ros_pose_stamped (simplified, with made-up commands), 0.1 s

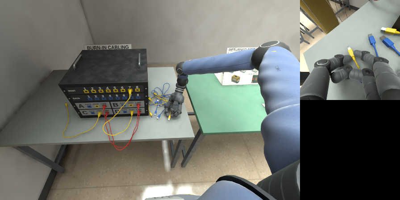R 643 -308 815, -54 43 -73, 79 55 -26, 0, tips 0 -7 169, 15 19 177, -15 -25 119. Base. Head -14 46. Camera 134 -26 1572, 67 -16 -73, -24 -97 0
pose: {position: {x: 0.6432, y: -0.3077, z: 0.8145}, orientation: {x: -0.471, y: -0.801, z: -0.053, w: 0.365}}
gripper: {position: 0.0000}
thumb: {thumb_x: 0.0000, thumb_y: -0.0066, thumb_z: 0.1694}
index: {index_x: 0.0152, index_y: 0.0185, index_z: 0.1770}
middle: {middle_x: -0.0152, middle_y: -0.0251, middle_z: 0.1189}
base: {forward: 0.0000, left: 0.0000, turn_left: 0.000}
head: {pan: -0.239, tilt: 0.806}

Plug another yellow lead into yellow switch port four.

pose: {position: {x: 0.6433, y: -0.3076, z: 0.8122}, orientation: {x: -0.472, y: -0.800, z: -0.053, w: 0.367}}
thumb: {thumb_x: 0.0000, thumb_y: 0.0142, thumb_z: 0.1581}
index: {index_x: 0.0152, index_y: 0.0015, index_z: 0.1700}
middle: {middle_x: -0.0152, middle_y: -0.0252, middle_z: 0.1187}
head: {pan: -0.238, tilt: 0.806}
